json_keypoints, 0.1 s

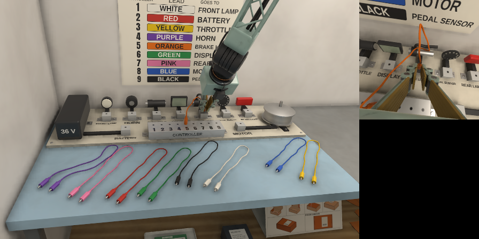R 851 472 926, 59 0 -81, 0 -100 0, 11. Base. Camera -120 771 1414, 86 -17 -49, -16 -99 6
{"arm": {"points": [780.7, 472.0, 1023.1, 851.0, 487.7, 925.9, 851.1, 456.5, 925.9]}, "base": [0.0, 0.0, 0.000]}

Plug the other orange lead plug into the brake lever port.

{"arm": {"points": [781.4, 471.9, 1013.5, 850.9, 482.1, 915.6, 851.0, 462.1, 915.6]}, "base": [-0.1, 0.0, 0.000]}
